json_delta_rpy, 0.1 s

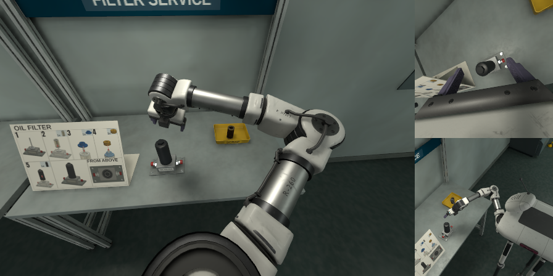R 730 101 274, 47 14 -87, -19 -95 -26, 97. Base. Head -5 44. Camera 252 -7 658, 71 -6 -70, -9 -100 0

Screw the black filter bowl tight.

{"arm": {"position": {"x": -1.5, "y": -16.2, "z": 3.7}, "rotation": {"roll": 1.1, "pitch": -4.3, "yaw": -0.1}, "grip": 0.91}}
